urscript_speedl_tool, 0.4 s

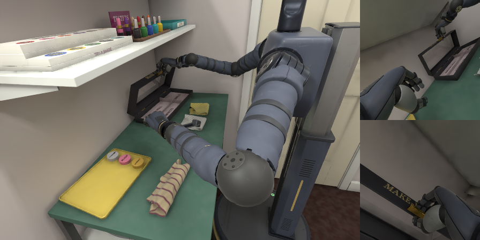R -144 333 1173, -59 77 25, -71 -64 30, 13, tips 15 29 124, 21 57 125, 4 57 125, -13 57 121, -28 55 109. L -123 429 693, -33 77 55, 39 64 -66, 21, tips 15 -29 124, 21 -64 125, 4 -65 125, -13 -65 122, -28 -66 110. Base. Camera 1021, -3 50 87, 100 6 0

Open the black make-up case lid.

speedl(in_tool([0.000, 0.023, 0.009, 0.11, 0.00, 0.00]), a=5) # right
rq_move(222) # right
set_thumb([0.000, 0.000, 0.000]) # right
set_index([0.000, 0.000, 0.000]) # right
set_middle([0.000, 0.000, 0.000]) # right
set_ring([0.000, 0.000, 0.000]) # right
set_little([0.000, 0.000, 0.000]) # right
speedl(in_tool([0.000, 0.000, 0.000, 0.00, 0.00, 0.00]), a=5) # left
rq_move(199) # left
set_thumb([0.000, 0.000, 0.000]) # left
set_index([0.000, 0.000, 0.000]) # left
set_middle([0.000, 0.000, 0.000]) # left
set_ring([0.000, 0.000, 0.000]) # left
set_little([0.000, 0.000, 0.000]) # left
set_base([0.000, 0.000, 0.000])
